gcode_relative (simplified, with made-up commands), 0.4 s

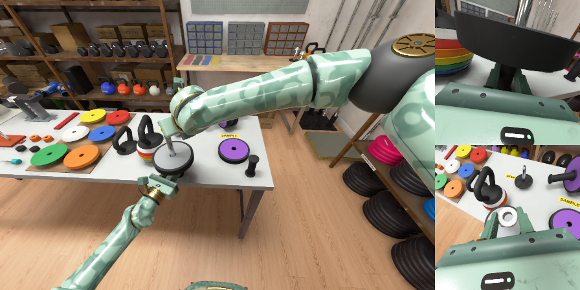R 508 162 246, 59 46 -67, 62 -78 1, 39. L 497 194 52, 94 -33 1, -33 -94 -1, 29. Base. Head 4 45. Camera 137 6 546, 71 5 -71, 7 -100 0

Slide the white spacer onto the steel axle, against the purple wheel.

T1 G91 G1 X-10.1 Y26.2 Z-20.4 A0.0 B0.0 C0.0 S0.0
T2 G91 G1 X0.0 Y0.0 Z0.0 A0.0 B0.0 C0.0 S1.1
